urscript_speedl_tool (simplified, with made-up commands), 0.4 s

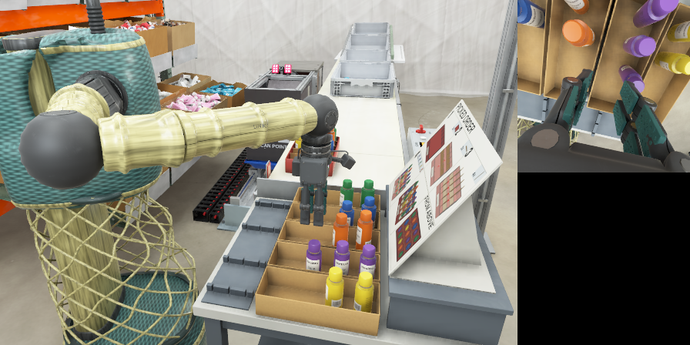R 115 471 818, 0 100 1, -26 1 -96, 42. Base. Camera 631, -1 41 91, 100 2 0

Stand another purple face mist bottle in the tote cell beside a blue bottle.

speedl(in_tool([0.026, 0.108, 0.016, 0.00, 0.00, 0.00]), a=5)
rq_move(160)
set_base([0.000, 0.000, 0.000])
